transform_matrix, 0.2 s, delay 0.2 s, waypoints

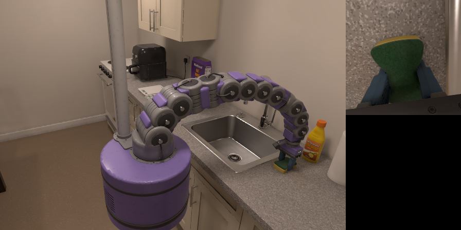R 666 -194 927, 0 0 -100, 7 100 0, 44. Base. Camera -330 -684 1674, 49 74 -45, 84 -54 2
matrix: -0.997 0.072 0.002 0.666 0.072 0.997 -0.004 -0.194 -0.003 -0.004 -1.000 0.927; gripper: 0.044
base: 0.000 0.000 0.000

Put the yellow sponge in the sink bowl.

matrix: -0.997 0.072 0.007 0.657 0.072 0.997 0.002 -0.152 -0.007 0.003 -1.000 0.957; gripper: 0.042
base: 0.001 0.000 0.000
